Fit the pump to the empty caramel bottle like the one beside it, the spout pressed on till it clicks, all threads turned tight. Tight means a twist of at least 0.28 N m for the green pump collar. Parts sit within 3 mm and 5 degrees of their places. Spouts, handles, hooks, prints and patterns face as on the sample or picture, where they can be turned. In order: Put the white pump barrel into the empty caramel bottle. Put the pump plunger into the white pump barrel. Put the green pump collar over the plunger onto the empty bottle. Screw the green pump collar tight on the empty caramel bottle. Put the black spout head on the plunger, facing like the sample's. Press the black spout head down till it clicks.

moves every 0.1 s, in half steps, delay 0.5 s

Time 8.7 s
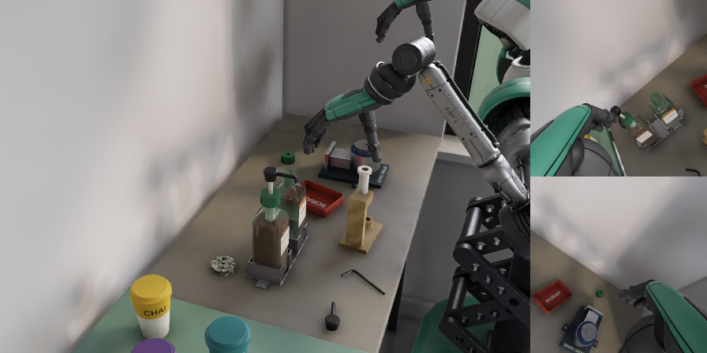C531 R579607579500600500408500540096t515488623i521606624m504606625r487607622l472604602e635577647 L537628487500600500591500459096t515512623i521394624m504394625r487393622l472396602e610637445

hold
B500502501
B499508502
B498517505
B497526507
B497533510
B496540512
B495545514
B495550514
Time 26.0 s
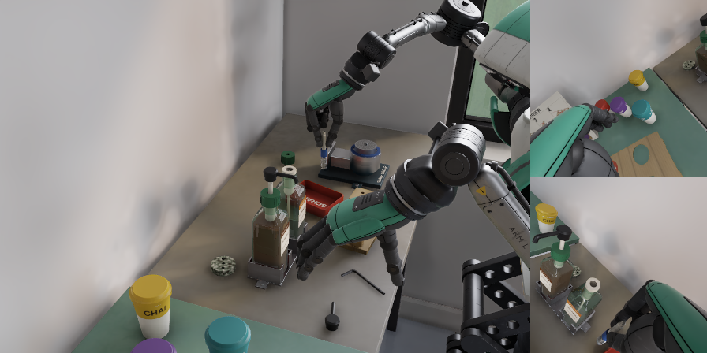C531 R529647536501599486400501501000t515535625i516553626m507543566r490541560l479541554e613604608 L531628403500600500596500472096t515512623i521394624m504394625r487393622l472396602e610637371

R490504475498494501500
hold
hold
R501500502
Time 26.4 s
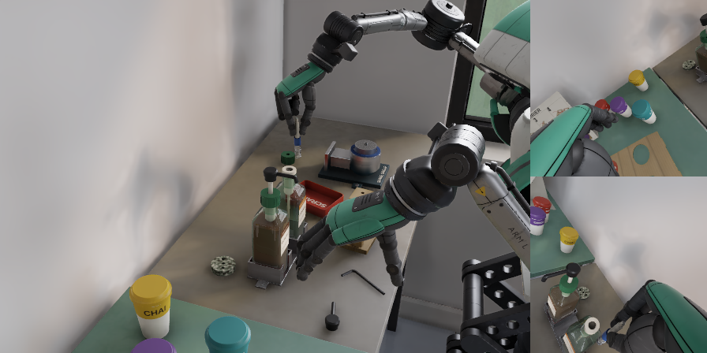C531 R515637526504599486402501480000t515535625i516553626m507543566r490541560l479541554e600603598 L531628403500600500596500472096t515512623i521394624m504394625r487393622l472396602e610637371

R500502500
R498510501498500504500
R497520499497500507500
R498526501497500507500
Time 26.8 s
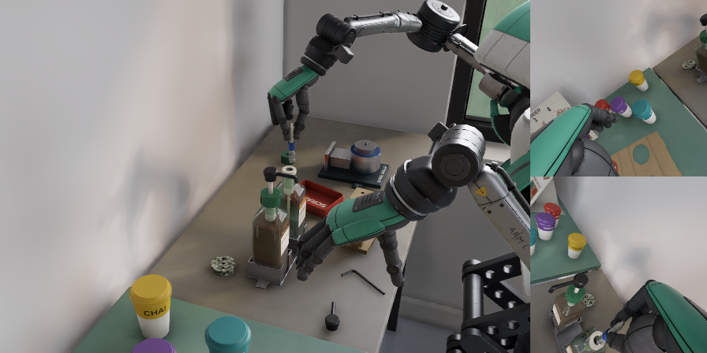C531 R513637522504599486403501476000t515535625i516553626m507543566r490541560l479541554e597603593 L531628403500600500596500472096t515512623i521394624m504394625r487393622l472396602e610637371

R500522500
R500514500
hold
hold
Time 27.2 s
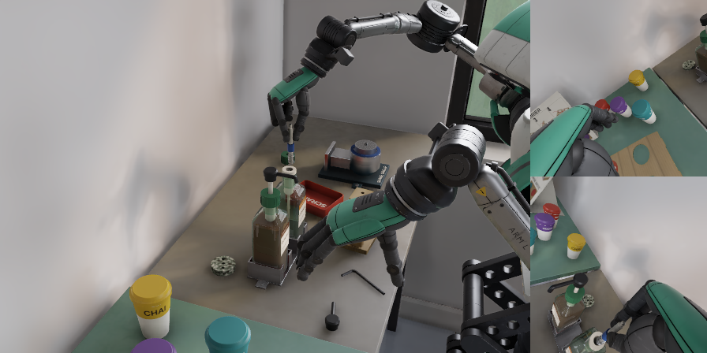C531 R512639522503599485403499476000t515535625i516553626m507543566r490541560l479541554e597603594 L531628403500600500596500472096t515512623i521394624m504394625r487393622l472396602e610637371

R500504500500500500500
R500506500
R501514502
R503524501
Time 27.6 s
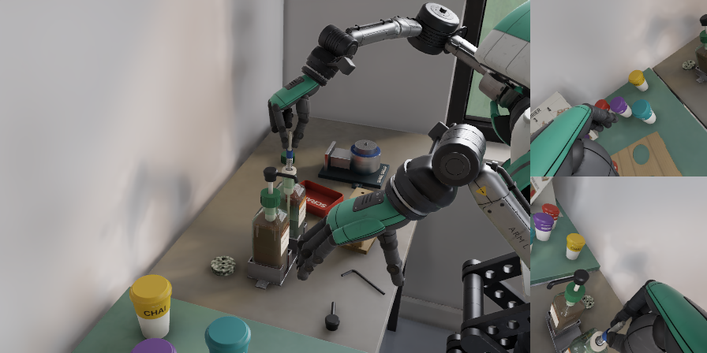C531 R512642522500599484403496476000t515535625i516553626m507543566r490541560l479541554e597605596 L531628403500600500596500472096t515512623i521394624m504394625r487393622l472396602e610637371

R503534501
R500542500
R498546501e499506503
R498544501e499506503
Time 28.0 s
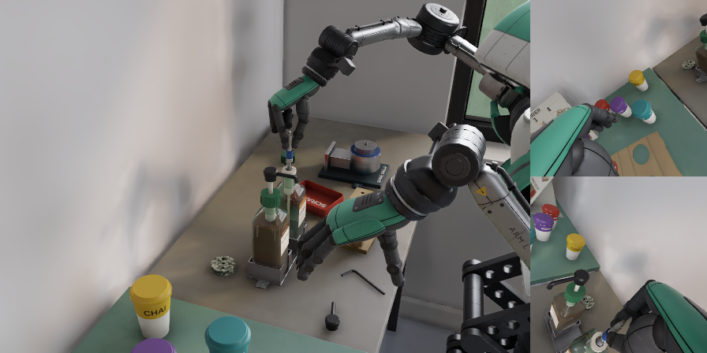C531 R512643522500599484403496476000t515535625i516553626m507543566r490541560l479541554e597605596 L531628403500600500596500472096t515512623i521394624m504394625r487393622l472396602e610637371

R500536500
R502530499
R500520500
R501514502
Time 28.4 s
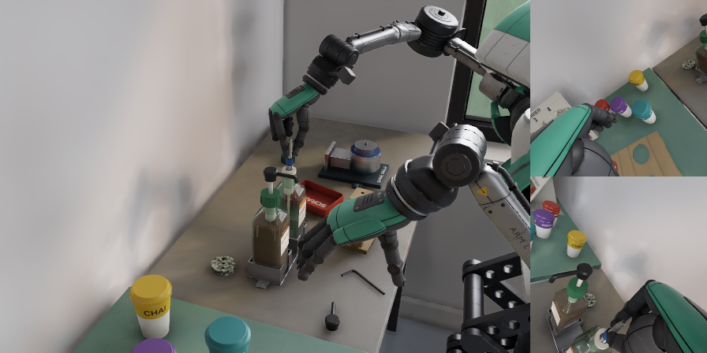C531 R512648522499599484403495476000t515535625i516553626m507543566r490541560l479541554e597607597 L531628403500600500596500472096t515512623i521394624m504394625r487393622l472396602e610637371

hold
hold
R500504500t501506498i501494498r500501499
R500500500t500502500i500498500r500501500
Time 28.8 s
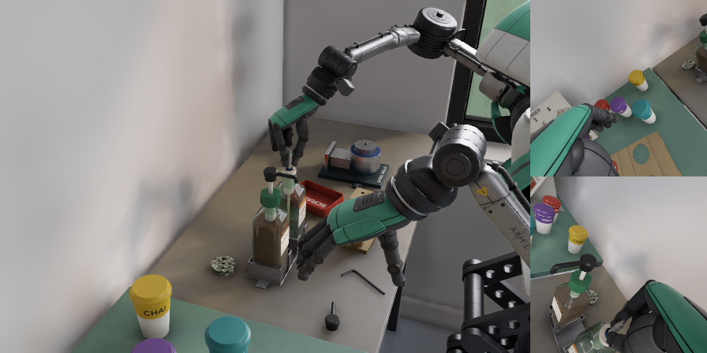C531 R512653522500599484403496476000t515535625i516553626m507543566r490541560l479541554e597608597 L531628403500600500596500472096t515512623i521394624m504394625r487393622l472396602e610637371

Rt500499500i500501500r500499500
R500500500i500502501r500499500
Rt500499499i499503500
R500496500t500499499i499504500
R502490499504500499500t500495500i499508500m500500501r500500501l500500501
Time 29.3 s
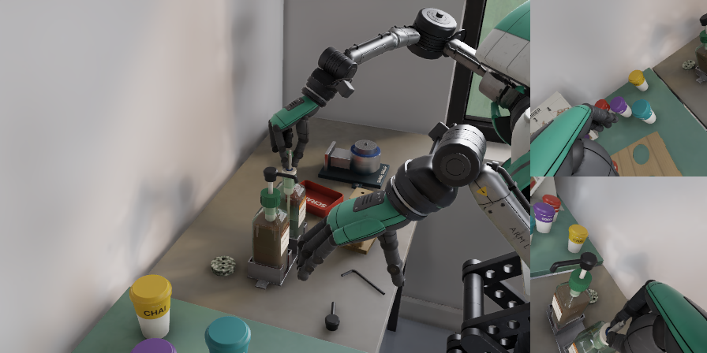C531 R512653522500599484403496476000t515535625i516553626m507543566r490541560l479541554e597608597 L531628403500600500596500472096t515512623i521394624m504394625r487393622l472396602e610637371

R502482496508502502500t501490500i499514499m500500504r500500503l500499502
R506480494511502502500t500486500i499516499m500500505r500500504l500498503
R509484492512500499500t500487500i499515500m500500505r500500504l501498503
R512490492512500499500t500493500i500509500m500499503r499501503
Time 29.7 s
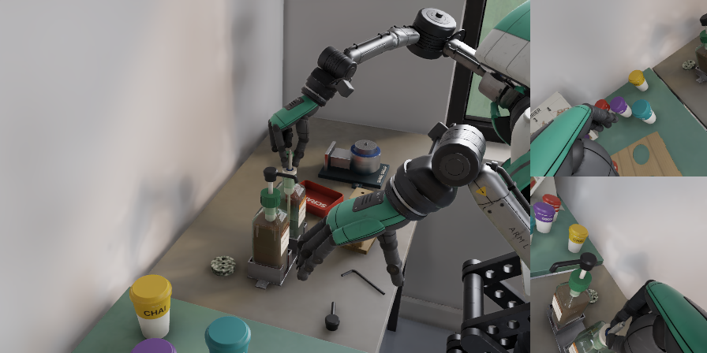C531 R512653522500599484403496476001t515532625i516554626m507543566r490540559l479541554e597608597 L531628403500600500596500472096t515512623i521394624m504394625r487393622l472396602e610637371

R513494491512500499500t500499500i500504500m500500502r500500502l500500502
R516496492510500500500m500500502r500500502
R515500494510500500500
R511508498507500500500l500500501
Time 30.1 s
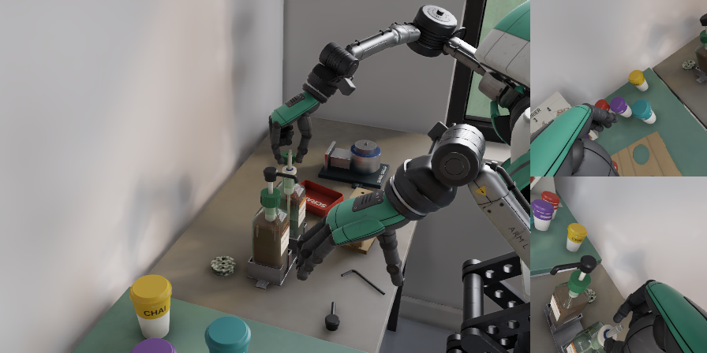C531 R512651521499599489403497476016t515524625i515566625m507543570r491540562l478540556e596606595 L531628403500600500596500472096t515512623i521394624m504394625r487393622l472396602e610637371

R504518499
R502524499
R502526499
R503520501e500500500
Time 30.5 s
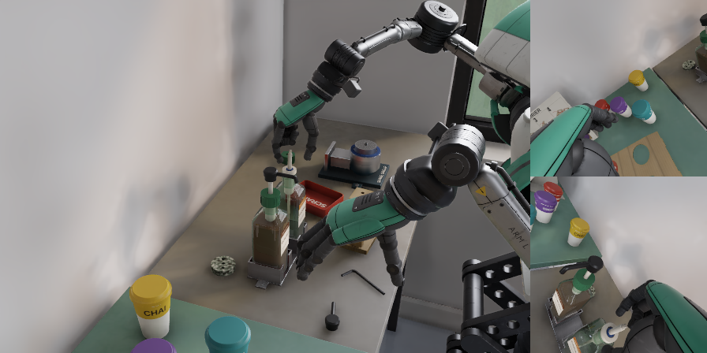C531 R515649520500600497403499476026t515518624i515575625m507543573r490540565l479539558e596603593 L531628403500600500596500472096t515512623i521394624m504394625r487393622l472396602e610637371

R501520502
R501512502m499501503
R501504502
R499488503m499501504
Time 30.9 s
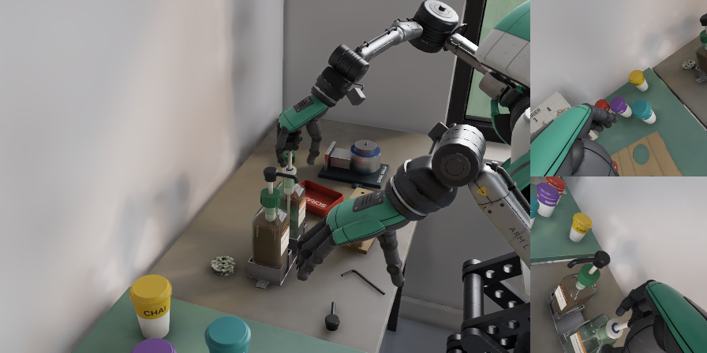C531 R516652519500600500403500476026t515518624i515575625m507543574r490540566l478539559e596603592 L531628403500600500596500472096t515512623i521394624m504394625r487393622l472396602e610637371

R497472502
R492458506
R491454511m501500500
R489458512
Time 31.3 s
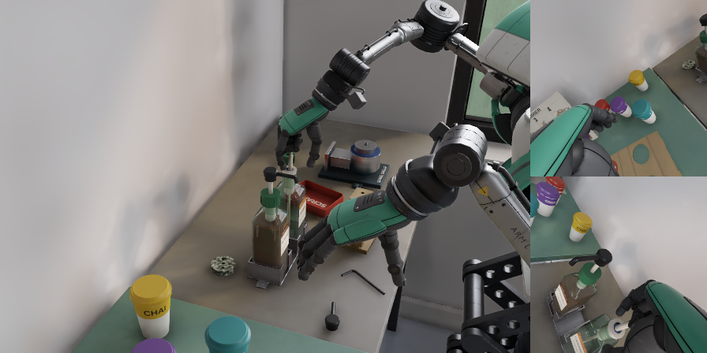C531 R516653519499600500403499476026t515518624i515575625m507543572r490540566l478539559e596602592 L531628403499600500596500472096t515512623i521394624m504394625r487393622l472396602e610637371

R491466511m500500499
R494482506
hold
hold
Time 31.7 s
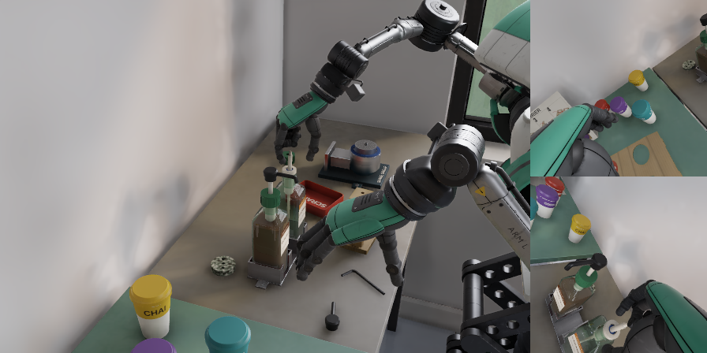C531 R516648520500600500403500476026t515518624i515576625m506544575r490540566l478539559e596602592 L531628403500600500596500472096t515512623i521394624m504394625r487393622l472396602e610637371

hold
Rt500497501i501504501m500500504
Rt500488502i501512502m499502520
Rt500477500i504520501m499523542
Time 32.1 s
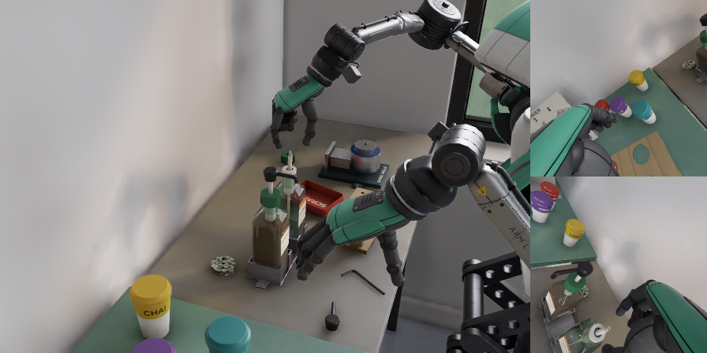C531 R514642522500600500403500476026t515518624i515576625m506544575r490540566l478539559e596600592 L531628403500600500596500472096t515512623i521394624m504394625r487393622l472396602e610637371

Rt500474498i506524498m499555545
Rt500481497i504516498m501554530
Ri505511498m501540510
Rm501518500
hold
R499498503t500502501i501497501m501497500
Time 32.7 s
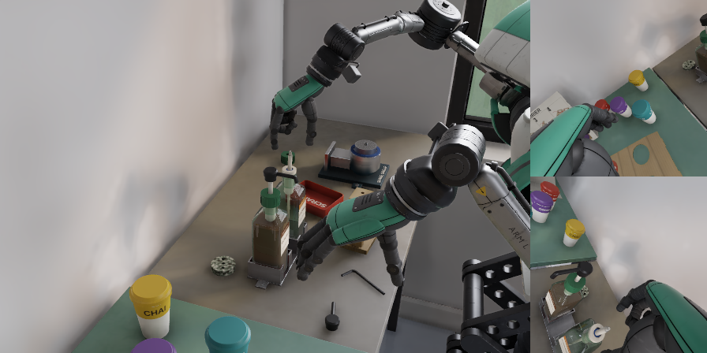C531 R514642522500600500403500476045t515507626i517588627m505546595r490540566l478539559e596600592 L531628403500600500596500472096t515512623i521394624m504394625r487393622l472396602e610637371

R500492517t500508501i500492501m500489500
R500490536t500511501i500489500m500488500e518498519
R502504564t500513501m500489500e527508537
R502522585i500496498m500495500e534520550
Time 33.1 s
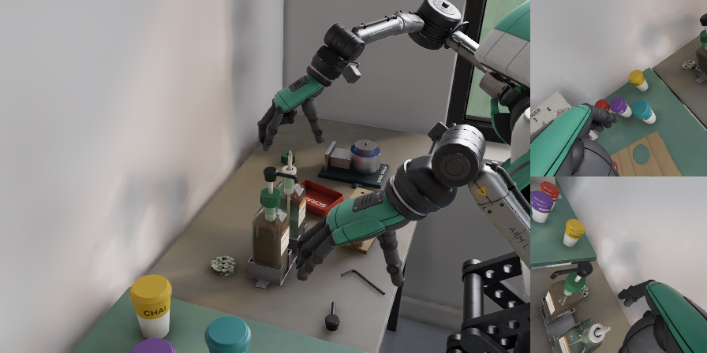C531 R514642522500600500403500476096t515488623i523605625m506602626r490540566l478539559e596600592 L531628403500600500596500472096t515512623i521394624m504394625r487393622l472396602e610637371

R500536599i500494499m500495500e539532558
R502544603t500503498i500495500m500496500e540536555
R501548601t500496499i500499500m500499500e541534550
R500550599t500503500i500497500m500496500r500500498l501501499
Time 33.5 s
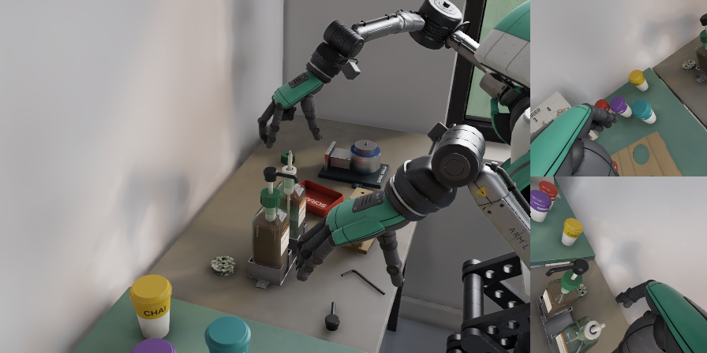C531 R514641526500600500403500476087t515494624i523596627m506595625r490540566l478539559e598600593 L531628403500600500596500472096t515512623i521394624m504394625r487393622l472396602e610637371

R500550599t500501500i500499500m500499500r499500500l501500500
R500552599
R501552598t500506500i500497500m500497500r500500499l500500499
R500554597t500500499i500499500m500499500r500500501l500500501
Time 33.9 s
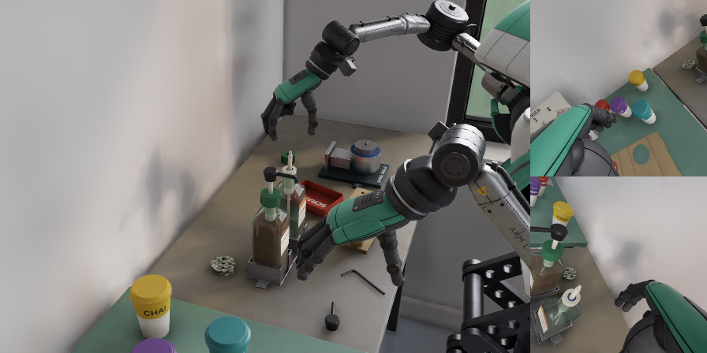C531 R514647545500600500403500476069t515504625i523588625m506588625r490540566l478539559e606606604 L531628403500600500596500472096t515512623i521394624m504394625r487393622l472396602e610637371

R500554597t500504500i500497500m500498500r500500499l500500499e532528522
R500554597t500499500i500501500m500502500r500500501l500500501e526522516
R500556597
R499556595
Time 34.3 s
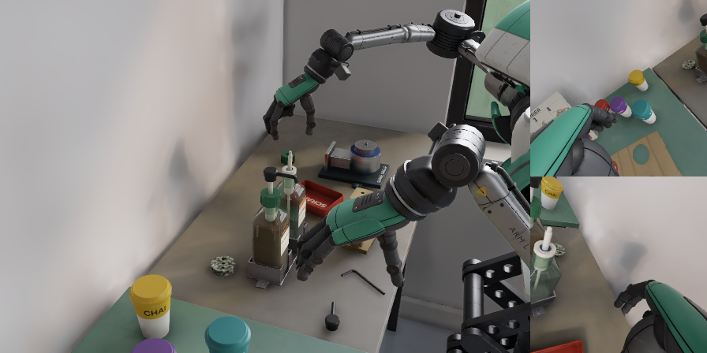C531 R514658566500600500403500476066t515505625i523587625m506586625r490540566l479539559e614614612 L531628403500600500596500472096t515512623i521394624m504394625r487393622l472396602e610637371

R501558594
R500558589
R500558582
R499552570
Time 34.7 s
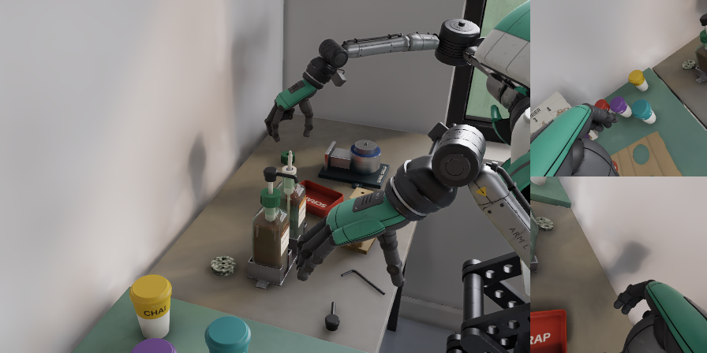C531 R515669586500600500403500476061t515508624i523584625m506585625r490540565l479539559e620620617 L531628403500600500596500472096t515512623i521394624m504394625r487393622l472396602e610637371

R500544550
R501536533
R500520517
hold
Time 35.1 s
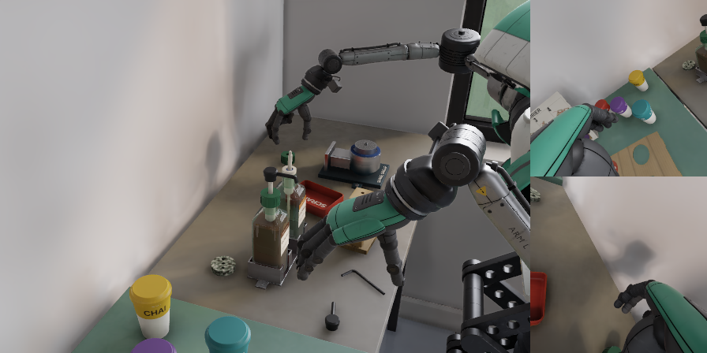C531 R515681605500600500403500476064t515507624i523586625m506586625r490540566l478539560e622627619 L531628403500600500596500472096t515512623i521394624m504394625r487393622l472396602e610637371

hold
hold
hold
R496520501t500503500i500497500m500497500e491502497
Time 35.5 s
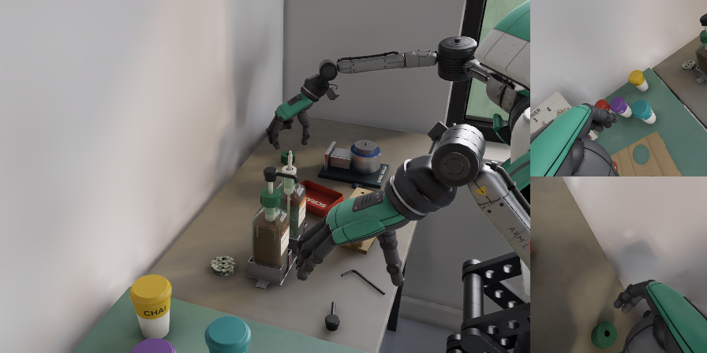C531 R515691617500600500403500476064t515507624i523586625m506586625r490540566l478539560e622631619 L531628403500600500596500472096t515512623i521394624m504394625r487393622l472396602e610637371

R491540501t500505500i500495500m500495500e488508493
R494548502m500495500e487514495
R497542499t500504500i500495500m500495500e492512496
R498524501t500504500i500495500m500495500
R500508500t500504500i500495500m500495500
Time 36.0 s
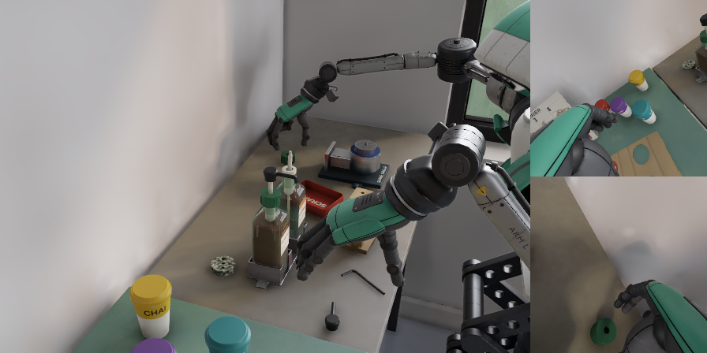C531 R515692618500600500403500476064t515507624i523586625m506586625r490540566l478539560e622632619 L531628403500600500596500472096t515512623i521394624m504394625r487393622l472396602e610637371

Rt500504500i500495500m500495500
Rt500504500i500495500m500495500
Rt500504500i500495500m500495500
Rt500504500i500495500m500495500
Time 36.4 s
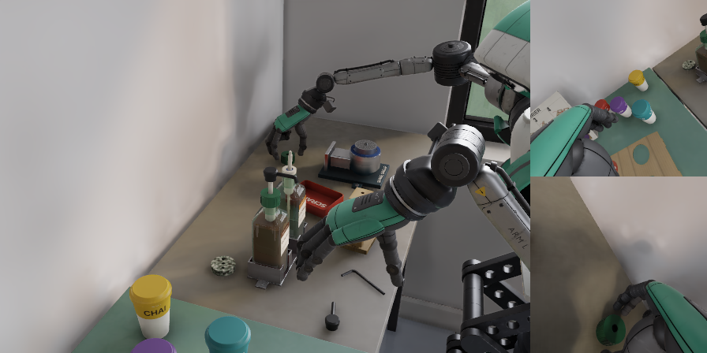C531 R514701618500600500403500476054t515512624i523581625m506581625r490540566l478539560e619634618 L531628403500600500596500472096t515512623i521394624m504394625r487393622l472396602e610637371

Rt500504500i500495500m500495500
Rt500505500i500495500m500495500
Rt499500500i500499500m500495500
Rt500501500i500499500m500499500
